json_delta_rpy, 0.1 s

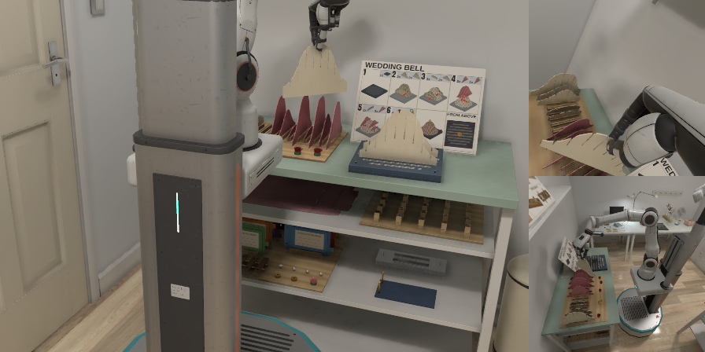R 622 -85 1104, 7 7 -100, 78 61 10, 0, tips 21 57 176, 24 75 178, 9 64 89, -14 61 80, -31 59 72. Base. Camera -1278 -541 1372, 89 29 -35, 32 -95 2

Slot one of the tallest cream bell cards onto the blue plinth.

{"arm": {"position": {"x": -6.1, "y": -25.7, "z": 1.4}, "rotation": {"roll": 0.0, "pitch": -0.1, "yaw": -4.0}}}
